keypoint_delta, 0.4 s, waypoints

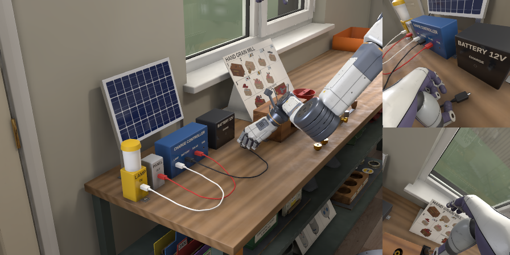R 289 240 1731, 0 100 0, -73 0 68, 96, tips 15 -12 123, 21 106 124, 4 106 125, -13 107 122, -28 104 102. L 182 729 1517, -20 90 38, 89 0 46, 8, tips 18 -31 107, 18 -63 108, 6 -44 74, -10 -41 66, -21 -40 60. Base. Camera 751, -2 39 92, 100 4 0

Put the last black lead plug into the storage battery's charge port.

R500500500t500500500 L497528510502500503495500498t500500500i500500500m500500500l501500499 B500500500
